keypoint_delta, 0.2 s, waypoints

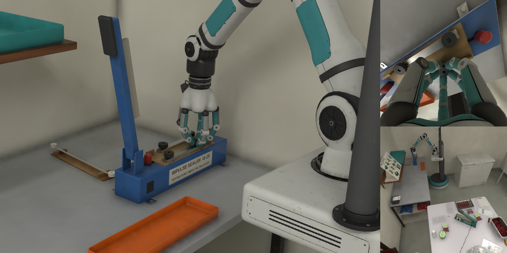R 46 600 1598, 0 100 0, 85 0 -52, 20, tips 0 -18 146, 18 -6 146, 10 15 146, -11 14 146, -16 -5 145. Base. Camera 1498, 2 33 94, 100 -5 0

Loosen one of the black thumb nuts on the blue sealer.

R499499500511500481493500518t500509494i485505491m492486491r510489492l512504493 B500500500
